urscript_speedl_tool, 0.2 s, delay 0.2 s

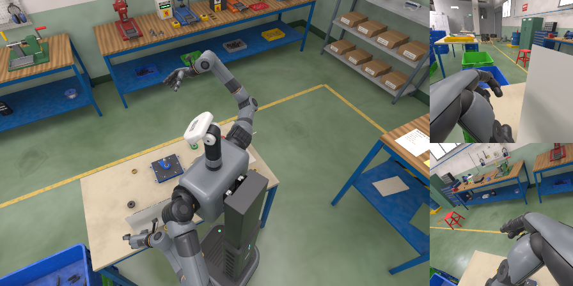R -254 776 1023, -63 52 -58, -54 24 80, 96, tips 17 -13 122, 29 106 123, 6 107 125, -18 107 121. L -458 1267 435, -38 76 53, 89 15 43, 31, tips 17 -14 109, 27 -79 110, 6 -44 75, -13 -40 66. Base. Camera 1415, -3 77 63, 100 4 0

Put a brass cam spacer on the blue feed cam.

speedl(in_tool([0.000, 0.000, 0.000, 0.00, 0.00, 0.00]), a=5) # right
rq_move(0) # right
set_thumb([0.000, 0.000, 0.000]) # right
set_index([0.000, 0.000, 0.000]) # right
set_middle([0.000, 0.000, 0.000]) # right
set_ring([0.000, 0.000, 0.000]) # right
speedl(in_tool([-0.075, 0.205, 0.086, -0.24, -0.18, -0.19]), a=5) # left
rq_move(174) # left
set_thumb([0.000, 0.000, 0.000]) # left
set_index([0.000, 0.000, 0.000]) # left
set_middle([0.000, 0.000, 0.000]) # left
set_ring([0.000, 0.000, 0.000]) # left
set_base([0.000, 0.000, 0.00])
